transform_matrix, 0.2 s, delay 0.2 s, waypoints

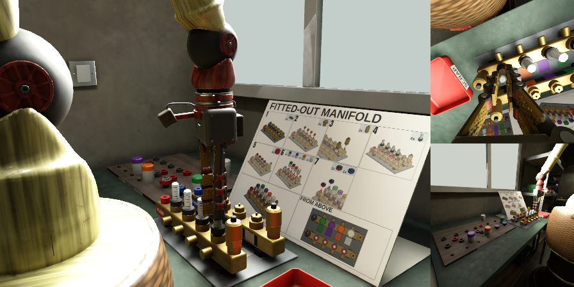R 308 103 965, 0 0 -100, 10 99 0, 12. Base. Camera 104 -442 1215, 34 91 -22, 93 -36 -3
matrix: -0.995 0.100 -0.003 0.308 0.100 0.995 -0.004 0.103 0.002 -0.004 -1.000 0.965; gripper: 0.012
base: 0.000 0.000 0.000

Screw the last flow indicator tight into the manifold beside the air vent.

matrix: -0.460 0.888 -0.005 0.309 0.888 0.460 -0.001 0.103 0.001 -0.005 -1.000 0.965; gripper: 0.007
